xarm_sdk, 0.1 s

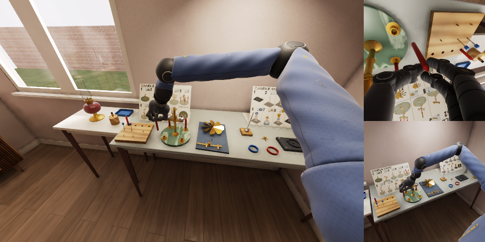R 784 64 964, 50 24 -83, 16 92 36, 0, tips 0 -12 176, 15 13 179, -15 3 175. Base. Head -7 34. Camera 144 -15 1376, 82 -10 -57, -12 -99 0
arm.set_servo_cartesian([784.2, 63.8, 964.5, 156.6, 25.1, 159.6])
arm.set_gripper_position(0)
arm.move_thumb(0.0, -12.4, 176.1)
arm.move_index(15.2, 12.8, 178.6)
arm.move_middle(-15.2, 2.7, 174.9)
base.move(0.0, 0.0, 0.0)
head.move(-7.1, 34.4)

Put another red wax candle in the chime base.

arm.set_servo_cartesian([761.5, 35.2, 954.3, 157.2, 24.6, 158.3])
arm.move_thumb(0.0, -1.6, 171.5)
arm.move_index(15.2, -1.0, 172.8)
arm.move_middle(-15.2, 2.2, 174.7)
base.move(-0.1, 0.0, 0.0)
